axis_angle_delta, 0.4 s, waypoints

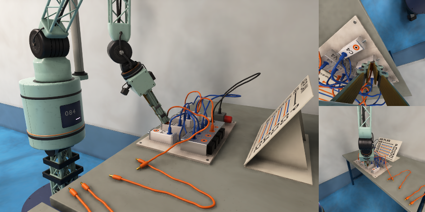R 625 87 878, 33 42 -85, -78 62 1, 11. Base. Camera 1077 -735 1208, -48 83 -29, 87 50 0

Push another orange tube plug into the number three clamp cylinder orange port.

position: 0.0 0.0 0.1; rotation: -0.08 -0.88 -0.46 0.6; gripper: 2.7
base: 0.0 0.0 0.0
